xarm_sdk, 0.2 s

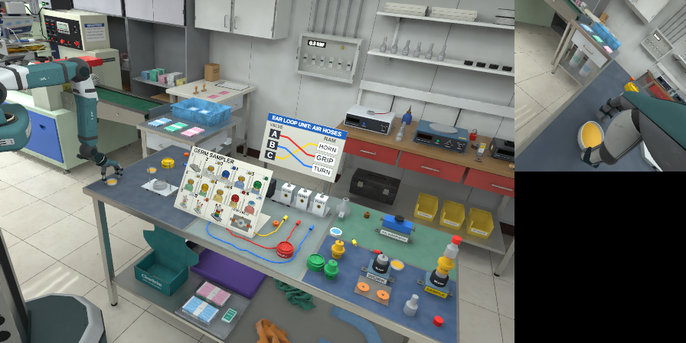R 433 253 875, 0 0 -100, 84 54 0, 59, tips 15 10 125, 24 84 125, 6 84 125. Base. Camera 275 -1405 1786, 46 75 -47, 87 -48 9
arm.set_servo_cartesian([432.9, 253.5, 875.0, 179.8, 0.1, 122.5])
arm.set_gripper_position(522)
arm.move_thumb(15.2, 9.7, 124.5)
arm.move_index(23.5, 83.6, 125.3)
arm.move_middle(6.0, 83.8, 125.4)
base.move(0.0, 0.0, 0.0)

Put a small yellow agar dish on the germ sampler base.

arm.set_servo_cartesian([432.8, 252.7, 867.3, 179.8, 0.2, 122.4])
arm.set_gripper_position(451)
arm.move_thumb(15.2, 13.6, 124.5)
arm.move_index(23.5, 78.6, 125.3)
arm.move_middle(6.0, 78.9, 125.4)
